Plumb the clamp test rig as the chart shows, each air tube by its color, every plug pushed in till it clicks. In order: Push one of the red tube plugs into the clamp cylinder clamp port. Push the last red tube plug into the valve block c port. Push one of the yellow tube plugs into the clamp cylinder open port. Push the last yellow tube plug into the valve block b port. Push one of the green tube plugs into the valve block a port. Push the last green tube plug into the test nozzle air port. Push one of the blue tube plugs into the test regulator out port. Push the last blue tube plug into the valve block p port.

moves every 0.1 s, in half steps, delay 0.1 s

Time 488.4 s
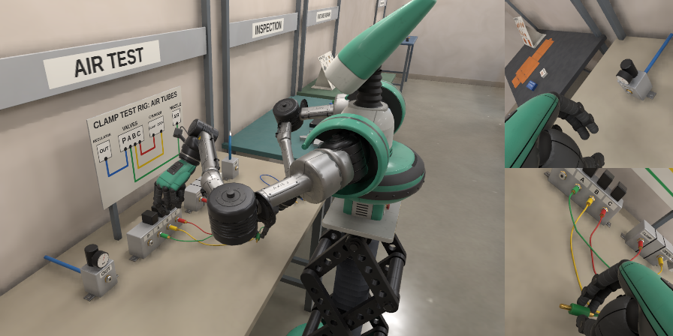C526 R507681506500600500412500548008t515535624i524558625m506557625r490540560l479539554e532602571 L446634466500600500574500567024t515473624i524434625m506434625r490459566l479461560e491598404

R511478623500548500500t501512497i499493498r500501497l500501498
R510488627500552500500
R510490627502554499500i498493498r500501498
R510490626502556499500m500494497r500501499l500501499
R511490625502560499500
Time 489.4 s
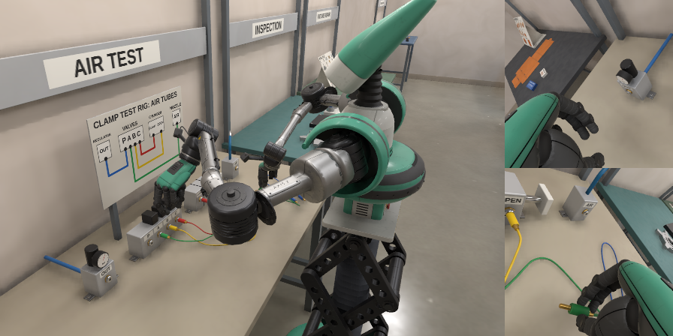C526 R513673574500600500498500600007t515536624i524558626m506557625r490542556l478542551e565595608 L446634466500600500574500567024t515473624i524434625m506434625r490459566l479461560e491598404

R511494625500558500500
R511504623500556500500t501509497m500495498
R511518623502550499500
R510530621502546499500
R505532621500542500500t501512497i498492498m500494498
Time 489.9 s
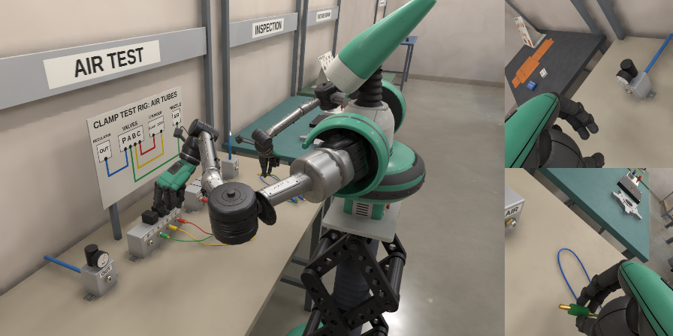C526 R516676606500600500545500589007t515535624i524557626m506557625r490543556l478542551e576595613 L446634466500600500574500567024t515473624i524434625m506434625r490459566l479461560e491598404

R491534605500532500500t501513496i498492497m500494497
R468536583503522501500
R456534553503512501500t501514496i498491497m499493497
R461524529
R474512510
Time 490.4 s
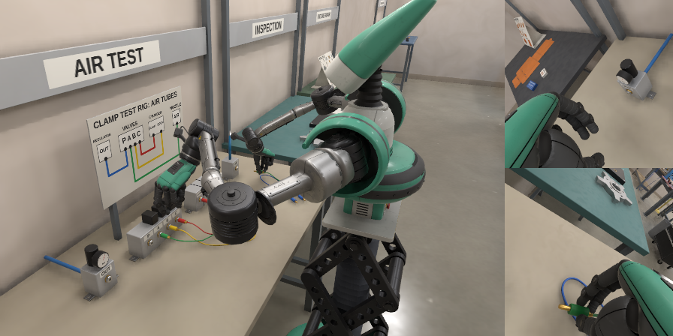C526 R510685625501600500561500579006t515536625i524557626m506556625r490543556l478542551e570599610 L446634466500600500574500567024t515473624i524434625m506434625r490459566l479461560e491598404

R487504501
Rt501510497i498492498m500495498
hold
hold
Rt501511497m500494498
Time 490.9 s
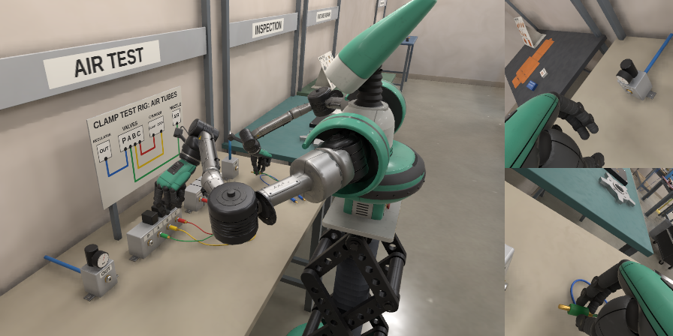C526 R508685626500600500560500580006t515536625i524557627m506556626r490543556l478542551e569600609 L446634466500600500574500567024t515473624i524434625m506434625r490459566l479461560e491598404

hold
hold
hold
R486496502501502502500
R471496505503506505500
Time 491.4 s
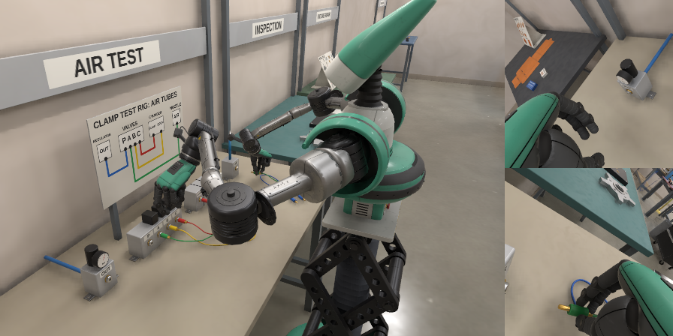C526 R507685626500600501561500579006t515535625i524557627m506556626r490543556l478542551e568600609 L446634466500600500574500567024t515473624i524434625m506434625r490459566l479461560e491598404

R458496509503508507500
R453498513503508507500
R454498515
R461498516t501513496i498491497m500493497
R471498513
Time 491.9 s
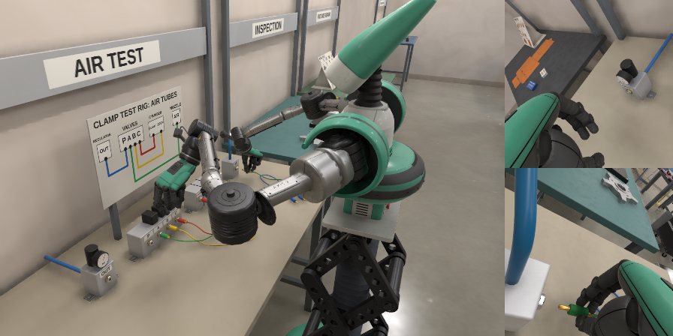C526 R496685629496600502565501576006t515535625i524557627m506556626r490543556l478542551e559602604 L446634466500600500574500567024t515473624i524434625m506434625r490459566l479461560e491598404

R480500509501500502500
R487500506
R491500504
R495498503
hold
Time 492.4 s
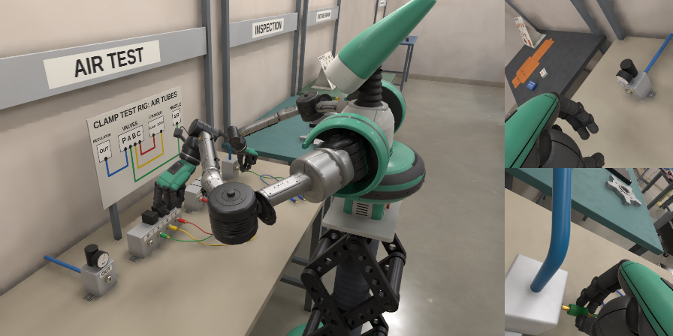C526 R493685631495600502565501576006t515535625i524557627m507555626r490543556l478542551e556602601 L446634466500600500574500567024t515473624i524434625m506434625r490459566l479461560e491598404

hold
hold
hold
R495500503
R491500504t501514496i498491497
R486500504t501515495i498490496m499493496
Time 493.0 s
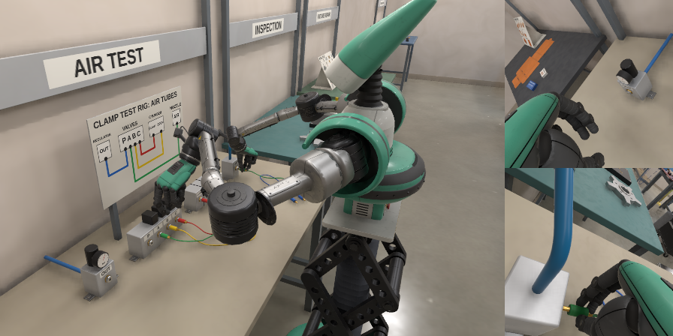C526 R492685631495600503565501576006t515535625i524557627m507555626r490543556l478542551e555603601 L446634466500600500574500567024t515473624i524434625m506434625r490459566l479461560e491598404

R482498504t502516495m499492496
R479498503
R478498504t502516495
R475498503
R473498504
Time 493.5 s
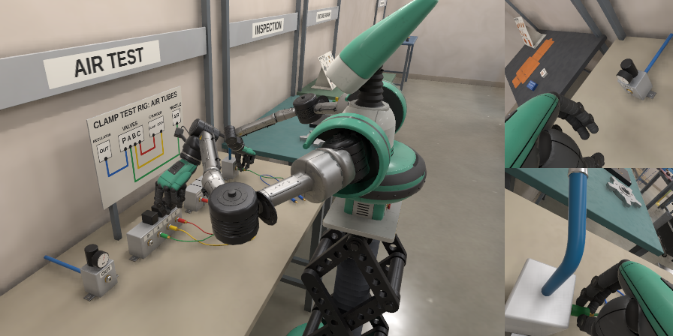C526 R490685632496600503565501576005t514536625i525557626m506556626r490543556l478542551e552604597 L446634466500600500574500567024t515473624i524434625m506434625r490459566l479461560e491598404

R476498500
hold
R489498501
R498500501
R503500501
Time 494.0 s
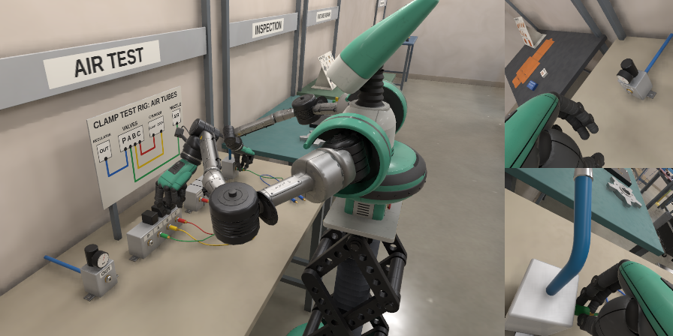C526 R489685632496600503565501576005t514537625i525558627m506557626r490543556l478542551e552604598 L446634466500600500574500567024t515473624i524434625m506434625r490459566l479461560e491598404

R506500499
R506500499
hold
Rt501511496i497491497m500493497
Rt501512496i497490497
Rt501513496 L503500501
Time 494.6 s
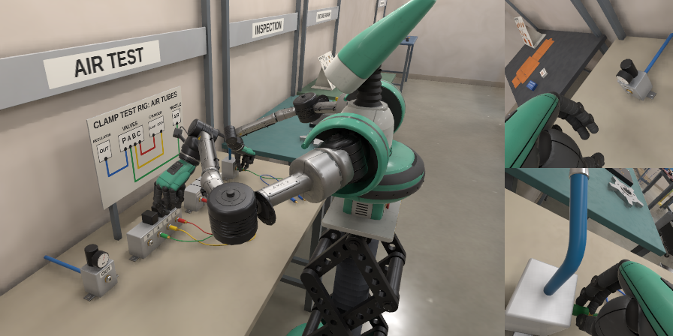C526 R490685632495600503565501576006t515536625i525557626m506555626r490543556l478542551e554603599 L445634466500600500574500567024t515473624i524434625m506434625r490459566l479461560e491598404

Rt501508497i498495498m500498498r500499502l500499501 L509502509500504500500
R504498498t500499499i500503499m500505499r500499504l501498505 L521508521500510500500
R507490497t500493499i500510499m500511499r500498508l500499506 L538516544500522500500
R516476492t500492500i500511500m500511500l501498507 L556522564500532500500
R531458486t500492500i499508500m500508500 L573528581500546500500
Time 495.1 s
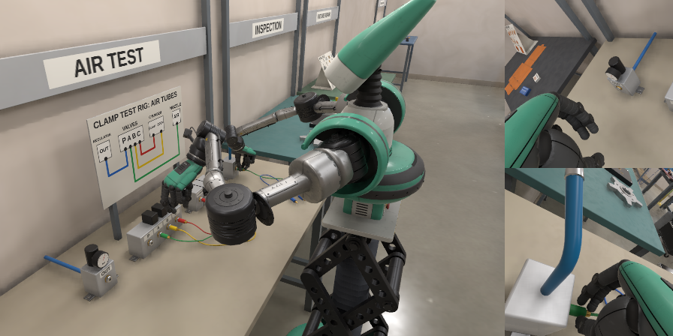C526 R491683631495600503565501576019t515530624i525564626m507564625r490541563l478540557e556601601 L452638475500600500583500556024t515473624i524434625m506434625r490459566l479461560e490601407

R548448480t500497500i499502500m500503500r500500502 L580534591500558500500e487514528
R570450481499500498500r500500502l500500501 L581536595502568499500
R590460489498500496500m500499500 L581534595502572499500
R594470523497500495500 L581532590502576499500
R588480556497500495500 L578530587502576499500
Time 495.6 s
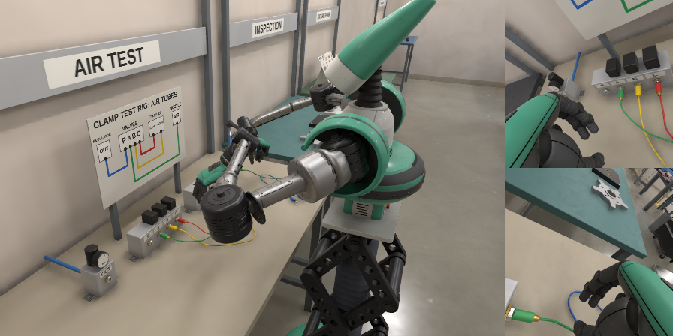C526 R510671629496600503564500577024t515527624i524567626m507566625r490541566l478539559e574594613 L473647499500600499600500499024t515473624i524434625m506434625r490459566l479461560e487606415

R582488577496500495500 L573532585502576499500
R577490581496500495500 L570532584503576501500e492510526
R570490575497502495500 L568530581503578501500e492508526
R560490563 L567528577502578499500
R544492543501500497500 L566528575502576499500
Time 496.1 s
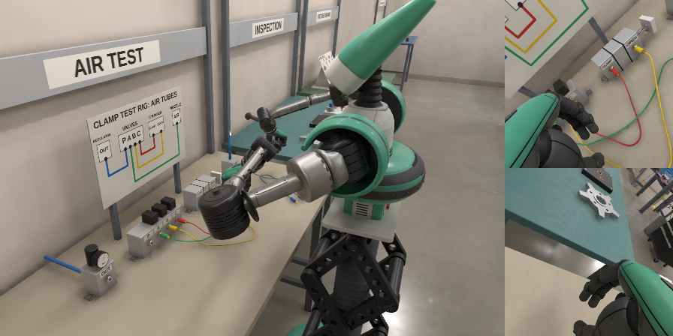C526 R529669648500600500565500576024t515527624i524567626m507566625r490541566l478539559e592591617 L492655520500600499577499436024t515473624i524434625m506434625r490459566l479461560e485609423

R526494528 L565528578502576499500
R513498514 L566528580502576499500
L566530580504576498500e491504557
R500500500 L566530580504576498500
L568530581502578499500
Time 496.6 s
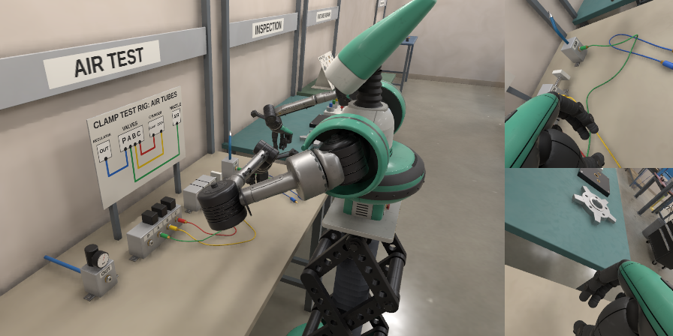C526 R532668652500600501564500576024t515527624i524567626m507566625r490541566l478539559e595591617 L509663540500600499519499402024t515473624i524434625m506434625r490459566l479461560e483612437

L571530586503578501500
L575532591504576498500
L577534594504574498500
L579536595502570499500
L580536597502566499500
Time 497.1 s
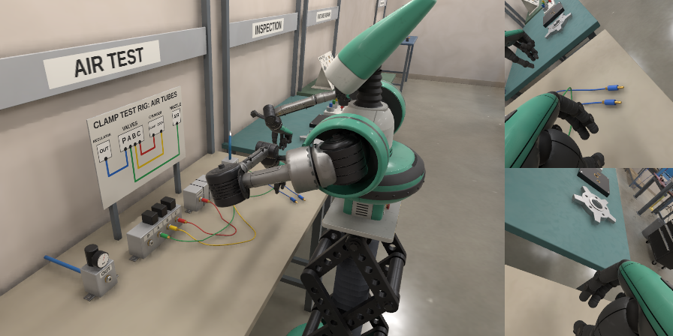C526 R532668652500600501565499576024t515527624i524567626m507566625r490541566l478539559e595591617 L529672563500600499453499412024t515473624i524434625m506434625r490459566l479461560e487613466

L580536597502558499500e575534619
L570542584504544500500e586544599
L558548568504530498500
L536542545502516499500
L521530526
